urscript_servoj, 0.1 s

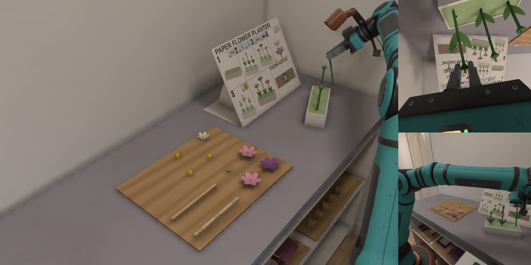R joints 43 22 73 46 85 -93, 768 -450 209, 51 50 -70, -70 71 0, 16. Camera -219 568 819, 73 -36 -58, -45 -89 -1
servoj([0.7583, 0.3817, 1.2801, 0.7996, 1.4776, -1.6201])
rq_move(217)

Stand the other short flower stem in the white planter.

servoj([0.7882, 0.3859, 1.3552, 1.0055, 1.4688, -1.7229])
rq_move(231)
